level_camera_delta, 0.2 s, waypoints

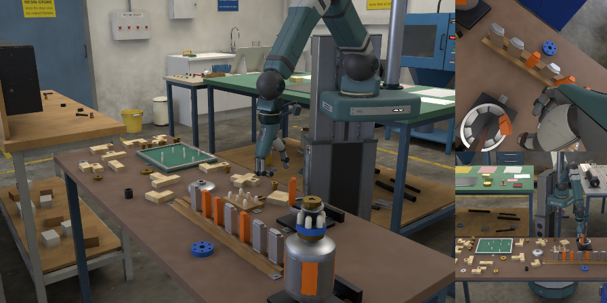R 148 401 1143, 55 80 23, -74 60 -32, 21, tips 15 37 124, 23 71 99, 5 74 104. Base. Camera 569, -1 29 96, 100 2 0

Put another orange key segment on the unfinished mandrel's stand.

R484501507500466500499t500501500i500499500m500499500 B500500500
